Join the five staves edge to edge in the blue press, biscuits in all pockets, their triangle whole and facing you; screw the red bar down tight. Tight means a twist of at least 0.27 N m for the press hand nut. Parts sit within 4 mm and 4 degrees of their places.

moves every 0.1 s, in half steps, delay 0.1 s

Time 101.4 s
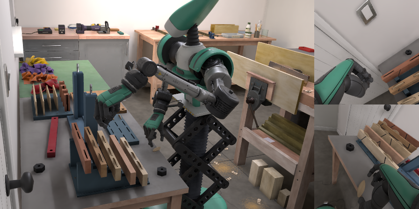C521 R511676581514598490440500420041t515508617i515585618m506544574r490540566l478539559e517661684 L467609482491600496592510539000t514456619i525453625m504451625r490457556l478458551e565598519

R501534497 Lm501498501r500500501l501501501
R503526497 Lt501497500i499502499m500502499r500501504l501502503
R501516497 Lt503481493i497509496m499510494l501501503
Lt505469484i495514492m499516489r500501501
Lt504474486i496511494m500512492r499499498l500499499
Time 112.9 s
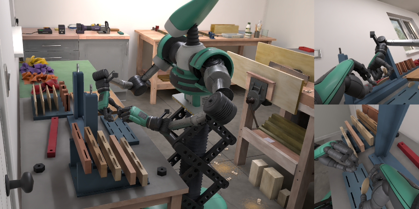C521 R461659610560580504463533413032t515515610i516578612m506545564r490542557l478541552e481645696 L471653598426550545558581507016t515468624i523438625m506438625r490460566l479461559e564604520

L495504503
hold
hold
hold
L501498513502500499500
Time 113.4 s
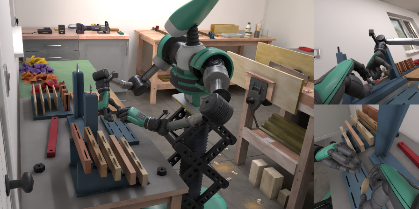C521 R461659610560580504463533413032t515515610i516578612m506545564r490542557l478541552e481645696 L470654598426550545559581507016t515468624i523438625m506438625r490460566l479461559e561606521

L503496525504502500500
L497500537506502499500
L489504538506502499500
L479510532
L475514523
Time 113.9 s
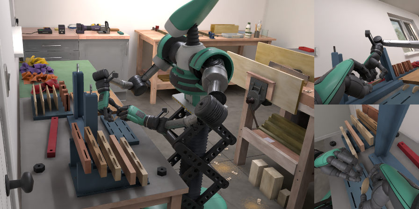C521 R461659610560580504463533413032t515515610i516578612m506545564r490542557l478541552e481645696 L469654605427548548559580509016t515468624i523438625m506438625r490460566l479461559e557609522

L476516515
L480512514
L488506508
hold
L500500500
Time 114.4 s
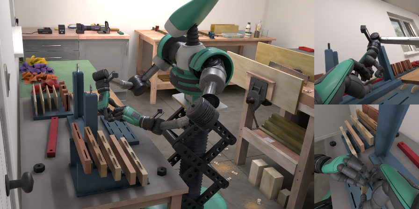C521 R461659610560580504463533413032t515515610i516578612m506545564r490542557l478541552e481645696 L464657609427548548559580509016t515468624i523438625m506438625r490460566l479461559e550612525

Lt500499500i500502500m500502500
Lt500497500i500504500m500504500
Lt500496500i500505500m500504500
Li500505500m500504500
Lt500497500i500505500m500504500
Lt500497500i500505500m500504500
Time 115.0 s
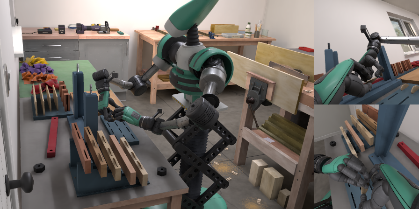C521 R461659610560580504463533413032t515515610i516578612m506545564r490542557l478541552e481645696 L464657609427548548559580509006t515465624i523443625m506443625r490460566l479461559e550612525

Lt500496500i500505500m500505500
Lt500498500i500504500m500505500
Lt501497499i500502499m500501499r500500499
Lt501490496i499504497m500503497r500500497l500500498
Lt502483493i498507496m500505496
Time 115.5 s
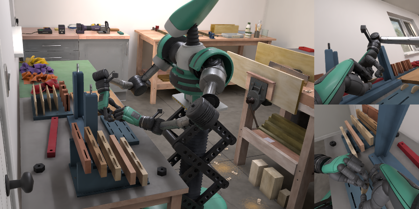C521 R461659610560580504463533413032t516515610i516578612m506545564r490542557l478541552e481645696 L464657609427548548559580509001t515463624i524447626m506447625r490460566l479461559e550612525

Lr500500497l501500497
Li498508497m499506497r500500497
Lt501486495r500500497l501499498
Lr500500497l500500498
Lr500500497l500500498
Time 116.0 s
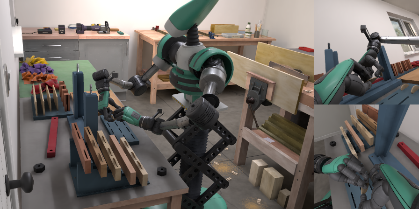C521 R461659610560580504463533413031t516515610i516578612m506545564r490542557l478541552e481645696 L464657609427548548559580509000t515461623i524447625m506447624r490460561l479460555e550612525

hold
Lr500499498l500499498
Rt500501500i500499500 Lt503478491i497512495m500510495
Rt500499500i500499500 Lt504473487i497514493m499512493r499499498
Rt500499502i500501502 Lt504473487i496515493m499513493r499499499l500499499
Rt500498503i500502503
Rt500498504i500503504 Lt504473487r500499499l500499499
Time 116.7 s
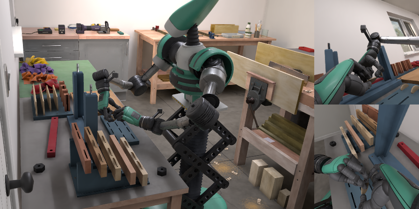C521 R461659610560580504463533413033t516514611i516579613m506545564r490542557l478541552e481645696 L464657609427548548559580509000t515461623i521447625m506448624r490459557l478459552e550612525

Rt499497505i500503505 Li500516493r500499499
Rt500494508i500505507m500499504r500499502l500499502
Ri500505505m500500506r500499504
Rm500500506l501498503 Li494512495r500499499
Rt500499501m500500505l501498503
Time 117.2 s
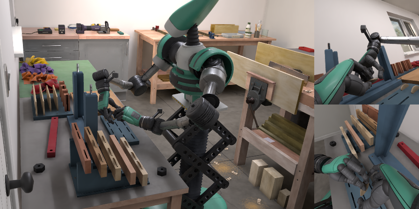C521 R461659610560580504463533413043t515507621i516586622m506544569r490541560l478540554e481645696 L464657609427548548559580509000t516461624i527450624m508447625r490458556l478458551e550612525

Ri499501500m500499504r500500502l501499503
Rr500500502l500499502
R496492500r500500502l500500502 Li497514493
R487480500r500500502l500500502
R475464498r500500502
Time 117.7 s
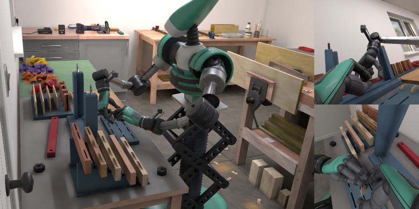C521 R460658610560580504463533413044t515507621i515588622m506543574r490541564l479539558e481645696 L464657609427548548559580509000t515461623i524449625m508447625r490457556l478458551e550612525

R466454498r500500502
R461448511502502504500 L501498493499498498500
R463448535502506508500 L505492482497496495500e514484491
R466452564503512512500e475472560 L510482465497492488500e532468483
R470458589505516515500e483474587 L514472445493488481500e555454477
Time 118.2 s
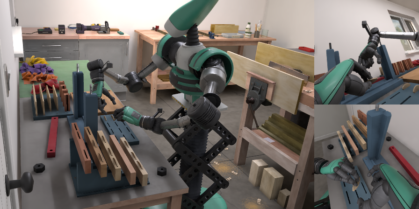C521 R452647614558582503459532414044t515507621i515588622m506543574r490541566l479539559e475639694 L464657606427551547561579510000t515461623i525449625m508447625r490457556l478458551e551611524

R475464602506518517500e496478597 L512466431493486475500e572446475
R479468607505518520500e504474604 L509460423491484471500e577442480
R479472607507518519500e510470608 L503460421490484469500
R477476608507518519500 L498460424490482469500
R476478606506518517500 L491458427490482469500
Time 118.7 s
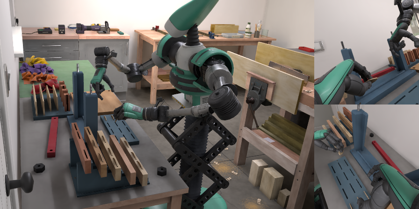C521 R445638642542591499440527425044t515507621i515588622m506543574r490541566l479539559e476631723 L466648586437571531577562514000t515461623i525449625m508447625r490457556l478458551e571596519

R477480608506518517500 L484458428490482469500
R477482608506520517500 L480460428489482467500t505472487m497514492
R474484607507520519500 L474464430489482467500
R474484607507520519500 L469466433489482467500
R474484607506518517500e559474565 L463468435489484467500
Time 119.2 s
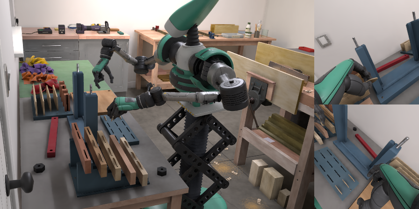C521 R439634666528596497426520436044t515507621i515588622m506543574r490541566l479539559e485626741 L462640569453587517588543521000t516461624i525449625m509447625r490457556l478458551e575590519

R472486606506518517500e560490549 L460470437491484467500
R470486606506520517500e557506533 L454472438491482467500
R470488606506520517500 L448478440489482467500
R467488606506520517500 L443484443489482467500e417450516
R466490602506518517500 L442496450490484469500e417452521
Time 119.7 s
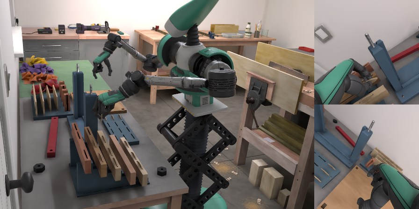C521 R431630692513599497414510450044t515507621i515588622m506543574r490541566l479539559e499624752 L451634553477597504593520531000t516461624i525449625m509447625r490457556l478458551e563580519

R468490597506518517500 L444514455490484474500
R473496579504516514500 L459532468493488479500
R480494556502512510500 L476536482
R488498532 L493530494t505472486i495513494m496515491
hold
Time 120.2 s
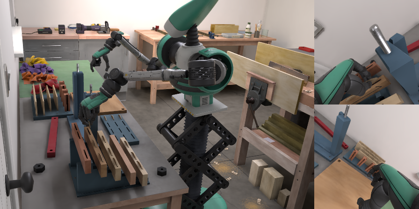C521 R424628712501600499408500461044t515507621i515588622m506543574r490541566l479539559e506629752 L442639545495600497592506539000t516461624i525449625m509447625r490457556l478458551e545574524

R500498504
L502500499m499513493
hold
hold
L500500500
L500504500499500503500
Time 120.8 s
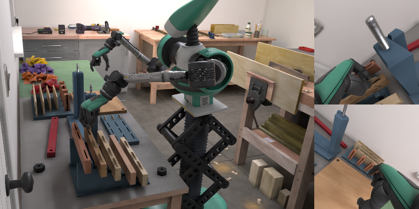C521 R424628713500600500408500462044t515507621i515588622m506543574r490541566l479539559e507629752 L442640544494600497592506539000t516461623i524448625m505448625r490457556l478458551e545575524

L502510499497504508500
L502514499498504510500
L499512498
L497510499
L499510498
